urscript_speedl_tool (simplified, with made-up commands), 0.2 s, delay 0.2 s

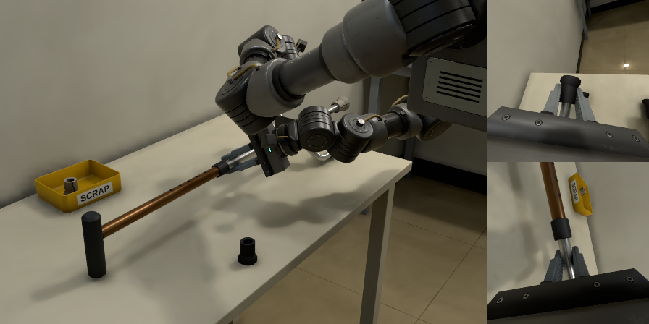R -28 533 1157, -86 47 20, -40 -86 31, 18. L 107 473 1458, 7 68 73, 69 49 -53, 26. Base. Camera 607, 0 42 91, 100 0 0

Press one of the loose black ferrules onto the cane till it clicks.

right: speedl(in_tool([0.006, 0.003, 0.000, 0.00, 0.00, 0.00]), a=5)
right: rq_move(255)
left: speedl(in_tool([0.005, -0.003, 0.004, 0.00, 0.00, 0.00]), a=5)
left: rq_move(255)
set_base([0.000, 0.000, 0.00])
